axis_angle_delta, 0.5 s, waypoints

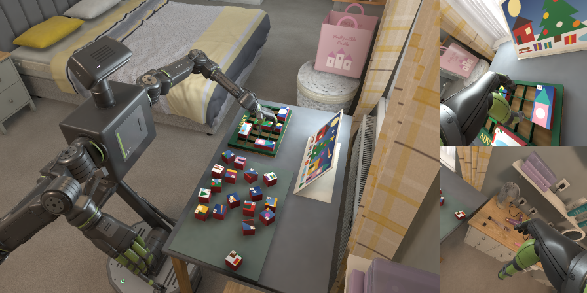R 351 -409 1177, 0 -1 -100, 100 0 0, 96, tips 15 -12 123, 21 106 124, 4 106 125, -13 107 122, -28 104 102. L 458 527 859, -1 2 -100, -75 -67 0, 55, tips 15 -12 125, 24 -81 126, 6 -81 126, -9 -40 66, -22 -39 59. Base. Camera 739 -706 1909, -29 67 -68, 93 36 -4

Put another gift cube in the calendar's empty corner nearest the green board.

right position: 0.0 0.0 0.0; rotation: 0.95 -0.32 0.01 0.1; thumb: 0.0 0.0 0.0
left position: -2.7 -8.3 0.1; rotation: -0.02 0.00 -1.00 40.4; gripper: 5.5; thumb: 0.0 0.0 0.0; middle: 0.0 0.0 0.0; ring: 0.0 0.0 0.0; little: 0.0 0.0 0.0
base: 0.0 0.0 0.0
